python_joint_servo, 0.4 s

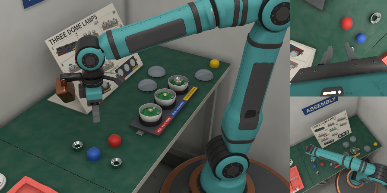R joints -58 -11 117 -1 74 -1, 315 399 896, 1 -1 -100, -86 51 -1, 40. Camera -503 890 1612, 63 -54 -57, -65 -76 0
arm.servo_j([-1.008, -0.187, 2.045, -0.009, 1.284, -0.026])
arm.gripper.move(0.040)

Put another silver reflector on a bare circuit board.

arm.servo_j([-1.089, -0.072, 1.960, -0.003, 1.251, 0.055])
